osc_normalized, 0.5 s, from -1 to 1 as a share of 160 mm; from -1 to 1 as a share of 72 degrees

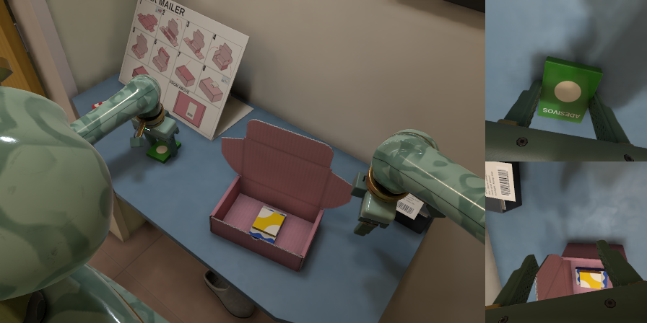R 536 -188 172, 25 10 -96, -94 -22 -26, 75. L 560 351 15, 17 0 -99, -5 100 -1, 58. Base. Camera 49 -194 761, 58 34 -74, 53 -85 3

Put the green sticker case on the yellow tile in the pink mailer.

[0.000, 0.000, 0.000, 0.000, 0.000, 0.000, -0.36, -0.068, -0.049, 0.424, 0.000, 0.000, 0.000, 0.04, 0.000, 0.000, 0.000]
